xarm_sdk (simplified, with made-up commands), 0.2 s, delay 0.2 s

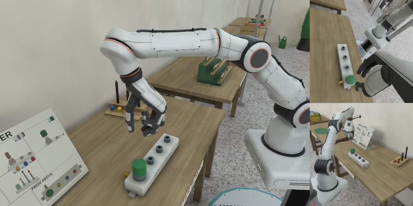R 663 171 259, 28 10 -95, -91 -29 -30, 27, tips 21 42 177, 34 90 178, 9 90 178, -14 57 93, -30 55 85. Base. Camera 585 794 697, 3 -88 -48, -100 -4 1
arm.set_servo_cartesian([662.8, 170.5, 258.5, -162.7, 0.5, -71.9])
arm.set_gripper_position(170)
arm.move_thumb(21.5, 41.8, 176.5)
arm.move_index(33.7, 90.4, 178.3)
arm.move_middle(8.7, 90.4, 177.8)
arm.move_ring(-14.2, 56.8, 93.3)
arm.move_little(-29.9, 55.5, 84.7)
base.move(0.0, 0.0, 0.0)

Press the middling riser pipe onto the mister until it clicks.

arm.set_servo_cartesian([684.7, 77.3, 254.3, -165.3, 0.2, -63.5])
arm.set_gripper_position(176)
arm.move_thumb(21.5, 41.1, 176.7)
arm.move_index(33.7, 90.5, 178.4)
arm.move_middle(8.7, 90.8, 178.0)
arm.move_ring(-14.3, 56.8, 93.4)
arm.move_little(-29.4, 55.5, 84.8)
base.move(-0.1, 0.0, 0.0)
